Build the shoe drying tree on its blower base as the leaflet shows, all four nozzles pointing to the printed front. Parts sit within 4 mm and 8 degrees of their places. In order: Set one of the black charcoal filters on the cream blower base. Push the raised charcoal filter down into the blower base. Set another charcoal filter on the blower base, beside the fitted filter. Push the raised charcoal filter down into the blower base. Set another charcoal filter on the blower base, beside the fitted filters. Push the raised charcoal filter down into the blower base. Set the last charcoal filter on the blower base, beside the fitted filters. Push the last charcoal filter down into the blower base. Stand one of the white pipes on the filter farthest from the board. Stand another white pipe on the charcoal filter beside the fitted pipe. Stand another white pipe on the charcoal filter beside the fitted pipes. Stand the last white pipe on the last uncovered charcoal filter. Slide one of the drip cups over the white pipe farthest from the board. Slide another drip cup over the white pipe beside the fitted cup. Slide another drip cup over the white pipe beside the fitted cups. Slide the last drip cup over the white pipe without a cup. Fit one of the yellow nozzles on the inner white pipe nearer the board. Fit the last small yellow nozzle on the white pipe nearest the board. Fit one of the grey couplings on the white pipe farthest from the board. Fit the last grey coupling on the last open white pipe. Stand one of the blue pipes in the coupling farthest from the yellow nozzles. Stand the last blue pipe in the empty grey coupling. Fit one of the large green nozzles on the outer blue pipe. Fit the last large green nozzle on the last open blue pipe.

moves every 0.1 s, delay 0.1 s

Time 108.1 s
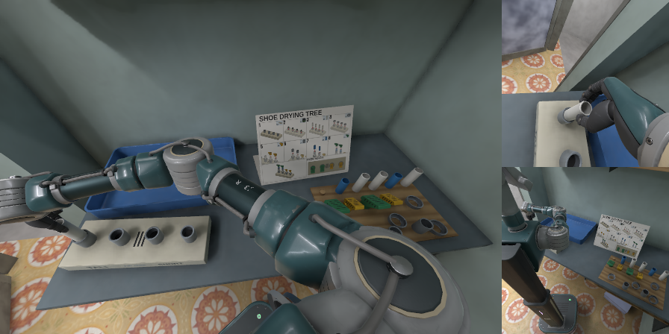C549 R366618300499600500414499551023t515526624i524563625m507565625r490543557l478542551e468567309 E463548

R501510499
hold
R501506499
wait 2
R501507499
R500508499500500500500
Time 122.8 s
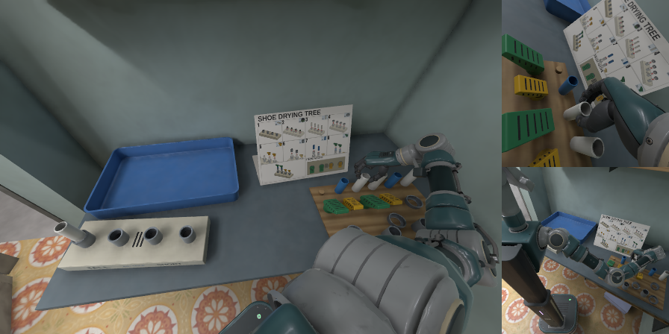C549 R610636358499600500416500554027t515523624i524564625m506566626r490540566l478540559e599594273 E463548

Rt501512498i499498499m500494498r500500497l501500498
Rt501510498i500499499m500495499
R499498499t501507499m500497499r500500497l501500497
R499493499t501508499i499497499m500496499r500500497
R499486499t500509498i499496499m500495498l500500498
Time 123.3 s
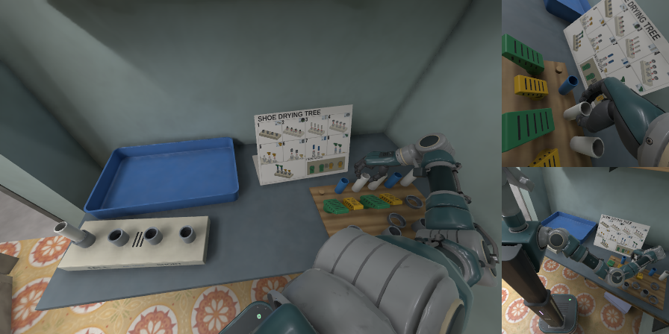C549 R610636358499600500416500554025t515525624i524564625m506566625r490540563l479540557e599594273 E463548

R499479500r500500497l500500498
R498474499r500500497l500501498
R495466499l500501498
R489459499r500501497l500501498
R476456498t500510498m499494498l500501498
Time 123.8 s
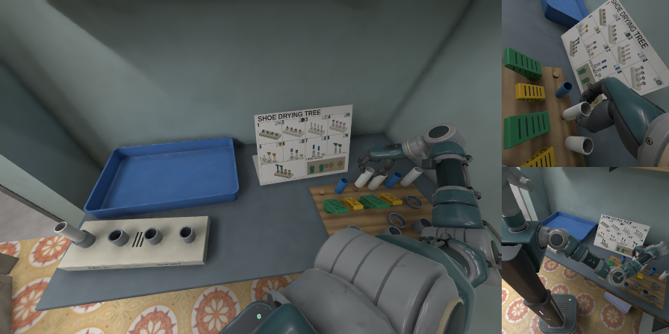C549 R609623358500600500416500554025t515525624i524564625m507566625r491540559l479541553e601591273 E463548

R463459498501500501500l500501498
R452469497i499495499r499501499e499503496
R446479497501501503500t501511498e498506496
R442489496501501504500t501512497i499494498m500493497r499501499
R440494497502501505500r500502499
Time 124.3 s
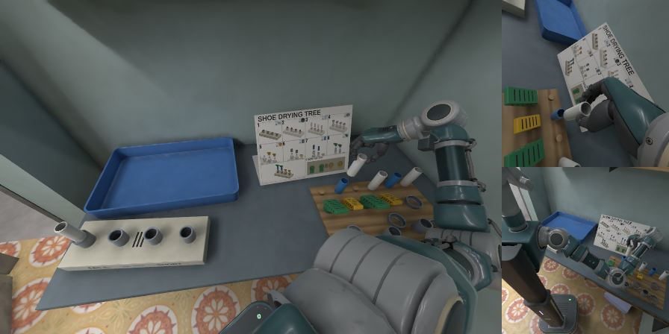C549 R591608357499600501416498555025t515525624i523564625m506566625r490541557l478542551e601592271 E463548

R440498497502501506500m500493498
R440501496502501506500i500495499m500494498
R441502496502501507500
R441502496502501507500
R441502496502501507500e492510500
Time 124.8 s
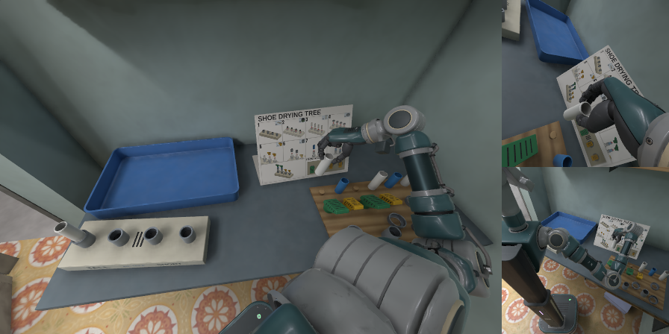C549 R558607355488599505418488556024t515525624i524564625m506566625r490543556l478542551e596601270 E463548

R441502496503501506500
R441501496503501506500
R441502496502501506500
R441502496502501506500
R441502495502501505500
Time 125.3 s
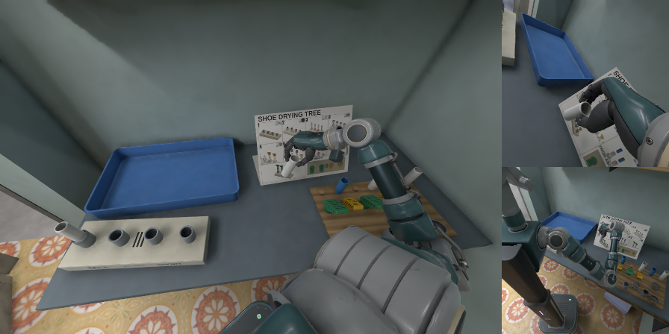C549 R531608353480598508421479557024t515525624i524564625m506566625r490543556l478542551e593604272 E463548

R440501494502501504500
R440501494
R440501494501500502500
R440501494
R439500493500500500500
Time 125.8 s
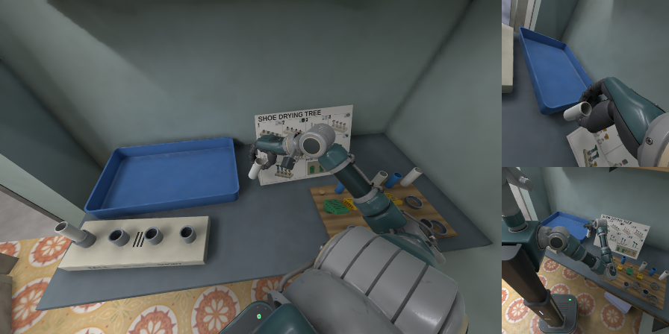C549 R502610351474596511423473557024t515525624i524564625m506566625r490543556l478542551e587606283 E463548

R439500493
R439500492499500498500e458509538
R440500490499500497500e448514534
R440500488498500495500e441514531
R440499486498500495500e438511526
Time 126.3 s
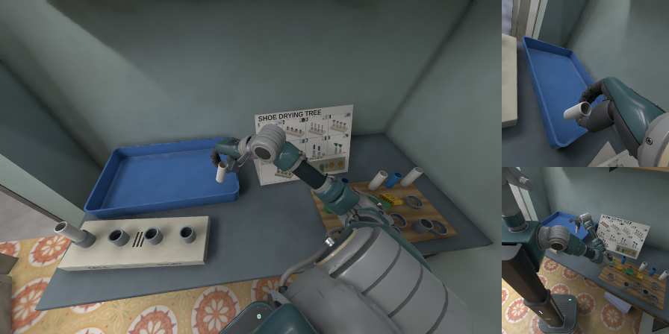C549 R472610347477597510422475558024t515525624i524564625m506566625r490543556l478542551e569608301 E463548

R441498484498499495500e436507521
R442497481498499494500
R444497478498499494500
R445496474498499494500
R447495471498499494500
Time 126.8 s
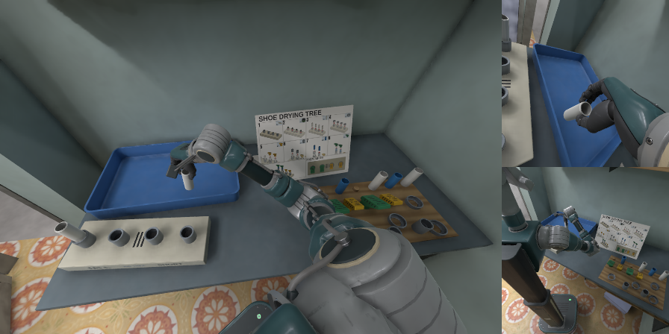C549 R441610338487599505420487558024t515525624i524564625m506566625r490543556l478542551e531612312 E463548

R448494468498500494500
R450494465498500495500
R452493463498499496500
R454492460499499496500e454480501
R456492459499500497500e460469509
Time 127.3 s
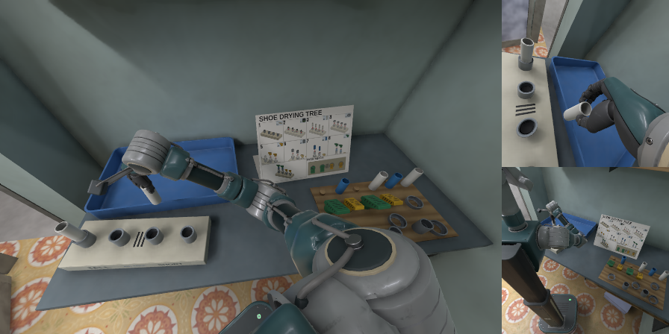C549 R416607322497600501419497558024t515525624i524564625m506566625r490543556l478542551e502606311 E463548

R459492461499500498500e466463512
R462494463499500499500e468465508
R468498468500500499500e471476499
R474503473e476490491
R483510482
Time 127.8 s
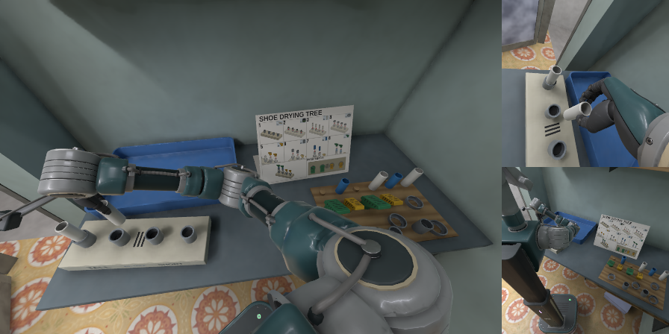C549 R399605306500600501419500558024t515525624i524564625m506566625r490543556l478542551e489593314 E463548

R492514491
R498512497
hold
Rt500512497
hold
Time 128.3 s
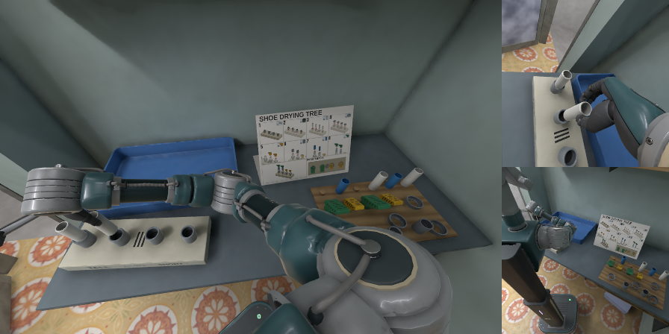C549 R394610301500600500419500558024t515525624i524564625m506566625r490543556l478542551e486594311 E463548

hold
hold
hold
R501500499
R502500498
hold
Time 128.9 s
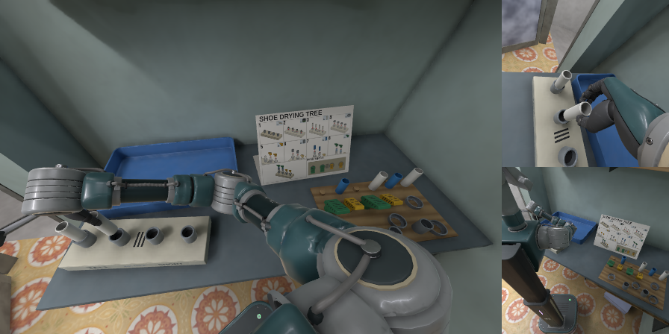C549 R394610302500600501419500558024t515525624i524564625m506566625r490543556l478542551e486594311 E463548

hold
hold
R499504498
R499508497
R500512496
R500511497
